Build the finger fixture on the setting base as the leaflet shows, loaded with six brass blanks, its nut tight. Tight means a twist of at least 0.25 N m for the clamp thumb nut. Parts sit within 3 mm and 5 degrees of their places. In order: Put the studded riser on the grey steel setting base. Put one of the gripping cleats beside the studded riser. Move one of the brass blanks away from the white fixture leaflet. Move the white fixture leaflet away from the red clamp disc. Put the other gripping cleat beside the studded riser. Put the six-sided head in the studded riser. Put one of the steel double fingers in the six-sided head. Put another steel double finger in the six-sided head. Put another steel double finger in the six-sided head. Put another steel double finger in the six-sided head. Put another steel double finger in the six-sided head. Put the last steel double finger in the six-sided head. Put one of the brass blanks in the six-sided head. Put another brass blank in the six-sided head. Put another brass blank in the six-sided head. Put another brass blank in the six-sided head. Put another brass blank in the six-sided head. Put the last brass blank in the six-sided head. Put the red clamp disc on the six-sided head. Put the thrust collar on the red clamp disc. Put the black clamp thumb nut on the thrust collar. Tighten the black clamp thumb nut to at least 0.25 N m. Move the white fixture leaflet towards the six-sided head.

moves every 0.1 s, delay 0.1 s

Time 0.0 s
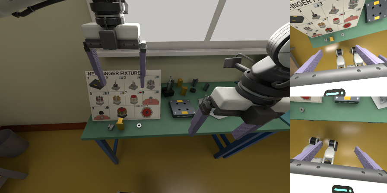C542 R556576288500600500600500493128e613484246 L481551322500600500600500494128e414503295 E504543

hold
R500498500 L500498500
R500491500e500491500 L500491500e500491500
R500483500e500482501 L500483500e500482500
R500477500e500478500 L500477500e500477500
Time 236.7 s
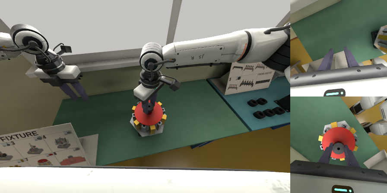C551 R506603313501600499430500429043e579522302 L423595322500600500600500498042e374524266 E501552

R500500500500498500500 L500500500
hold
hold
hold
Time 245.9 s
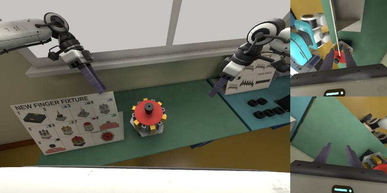C551 R589594333500600500426500433058e627525268 L452581326543581461483550585034e389521285 E501552

L485486508504504501500
L481494507509508501500
L473499507514514503500
L466502508518520504500e490492488
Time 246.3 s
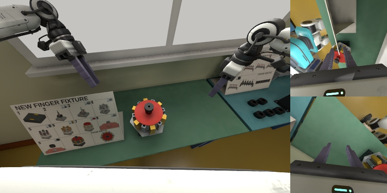C551 R589594333500600500426500433058e627525268 L443577329536587467493538592034e387519283 E501552

L461503509519524505500
L458504509519526507500
L457503510519527509500
L458502510517528509500
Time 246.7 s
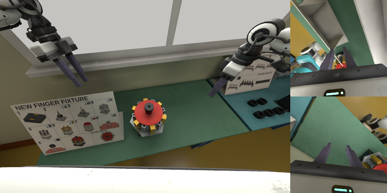C551 R589595333500600500426500433058e627525268 L425579333517597484528511595034e382517276 E501552

L462502509514526510500
L467502508511522509500
L476501506507515507500
L485500504504509505500
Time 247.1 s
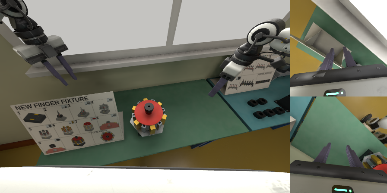C551 R589595333500600500426500433058e627526268 L411579337502600498557501582034e377518271 E501552

L493500502502505503500
hold
hold
hold
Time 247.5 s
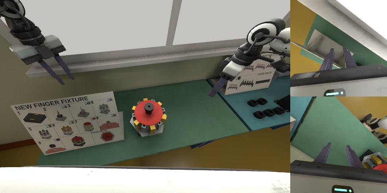C551 R589595333500600500426500433058e627525268 L409579337500600500561501579034e377518270 E501552

hold
hold
hold
hold
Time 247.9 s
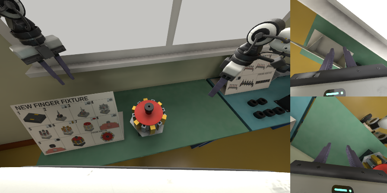C551 R589595333500600500426500433058e627525268 L409579337500600500561501579034e377518270 E501552

hold
hold
hold
hold
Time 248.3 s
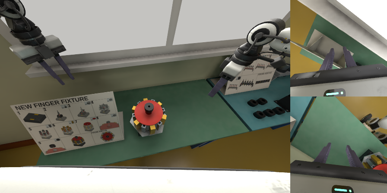C551 R589595333500600500426500433058e627525268 L409579337500600500561501579034e377518270 E501552

done
